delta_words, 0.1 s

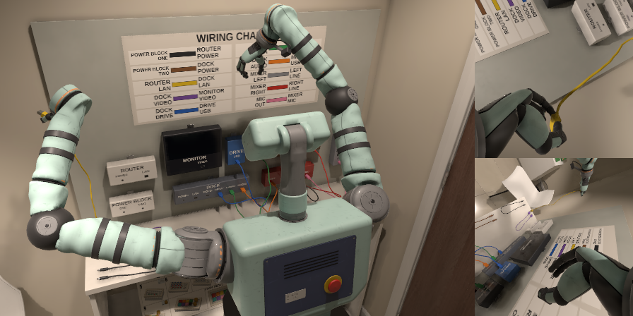R 52 301 1118, 13 84 52, -98 19 -6, 31, tips 13 17 105, 17 61 105, 4 61 105. L -525 370 902, -90 41 15, -17 0 -99, 4, tips 15 -27 91, 15 -50 93, 6 -38 53. Base. Camera 921, 0 48 88, 100 -1 0

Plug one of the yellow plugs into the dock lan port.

R right 0 tipaway 0t500499499i500500500 L right 0 close 4t503479486i505521483m500500500
